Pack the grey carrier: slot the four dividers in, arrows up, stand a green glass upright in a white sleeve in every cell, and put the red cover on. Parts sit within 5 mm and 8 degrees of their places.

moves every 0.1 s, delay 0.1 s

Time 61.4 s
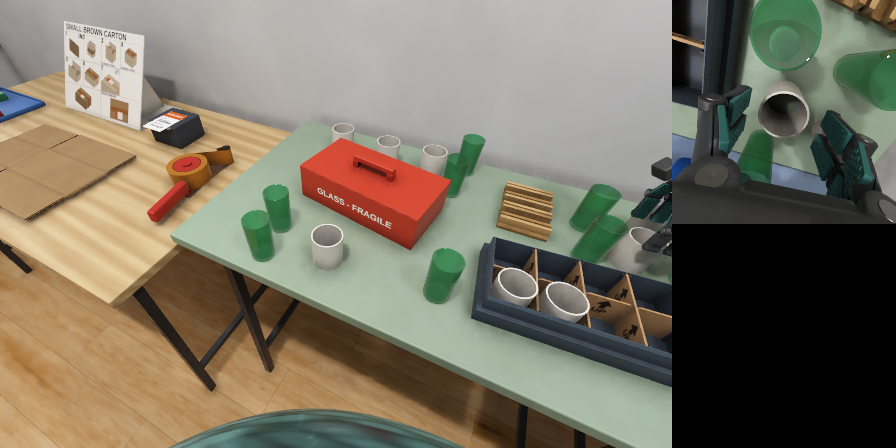C545 R644603353500600500540500592078e680542239

hold
R499498500
hold
hold
hold
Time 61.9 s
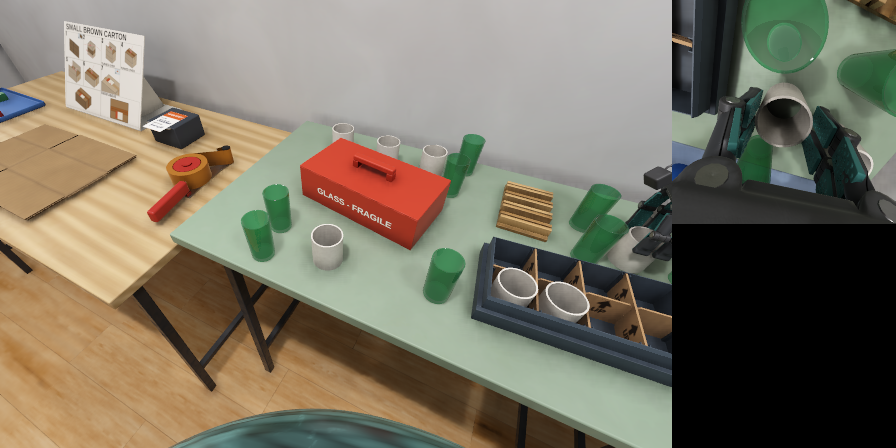C545 R644605353500600500540500592057e680542239

R499483499
R499466499e498492499
R499454500e497489499
R498452499e496487500
R492456493
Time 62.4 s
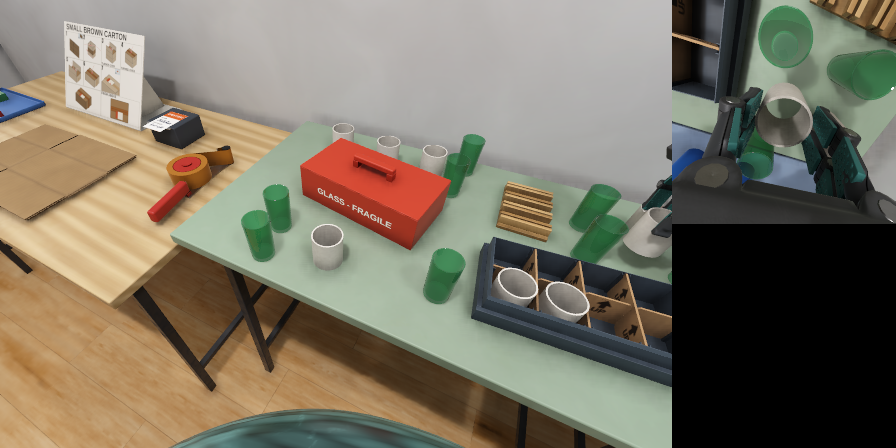C545 R644587353500600500540500592057e679538238

R484464485
R474477475
R467488468
R464493465e503505484
R463495463
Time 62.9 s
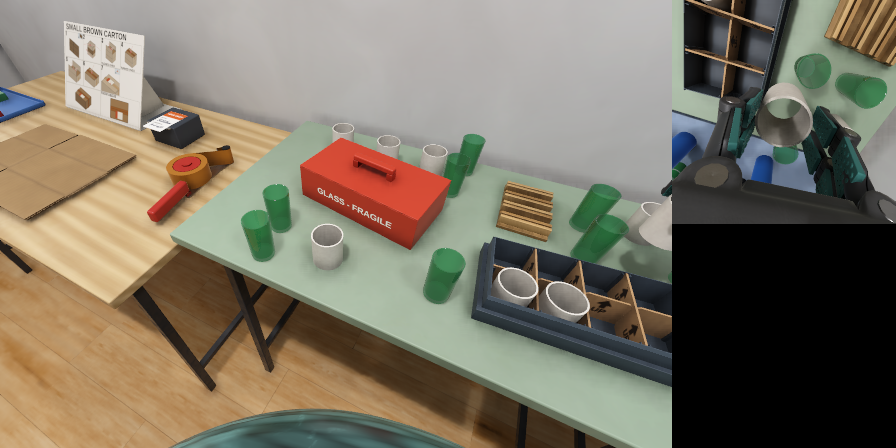C544 R630576339501600501540499592057e679536231

R463496462
R463496463
R464499465
R467506469
R475517476
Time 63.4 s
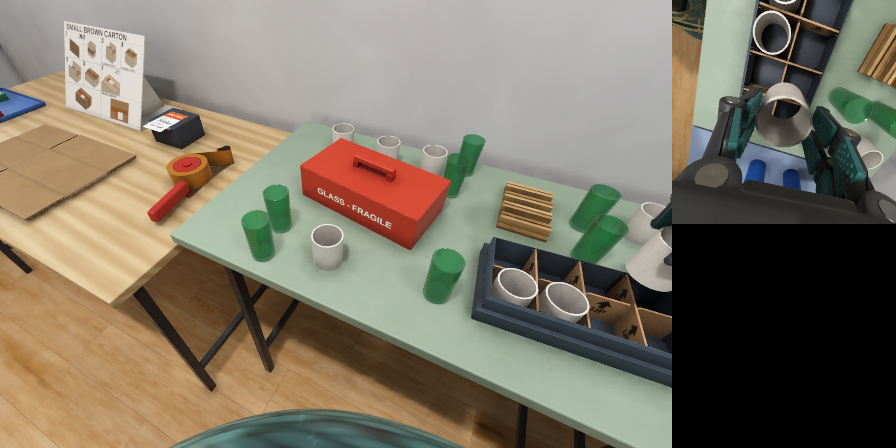C544 R610575320501600501540499592057e679537223

R483525483
R491525491e504513498
R496518497
R499510500
hold
